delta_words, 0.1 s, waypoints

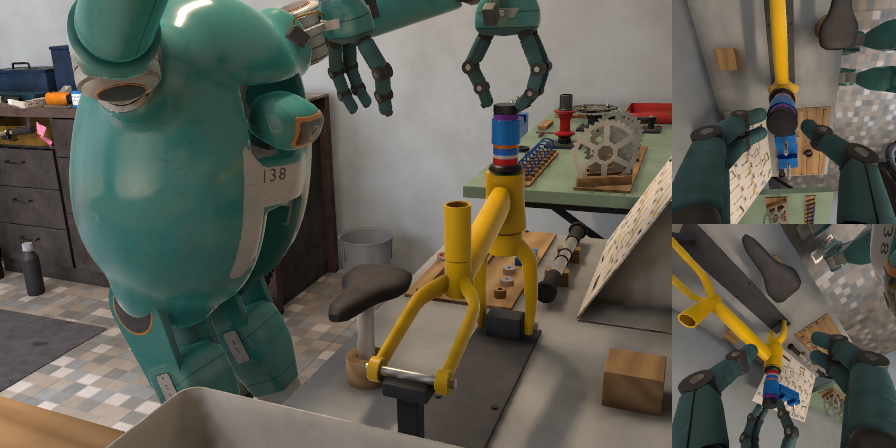R 40 130 964, 24 96 12, -44 0 90, 58, tips 0 -38 145, 12 37 147, -12 37 147. L 234 141 1014, -1 100 0, -84 -1 54, 37, tips 0 27 145, 12 -27 147, -12 -27 146. Base. Camera 522, -2 30 95, 100 6 0

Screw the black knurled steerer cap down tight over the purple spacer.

R down 1 near 1 ccw 1 open 1t500501500i500500500m500500500 L up 2 near 1 ccw 40 close 1t500499500i500501500m500500501 B500500500
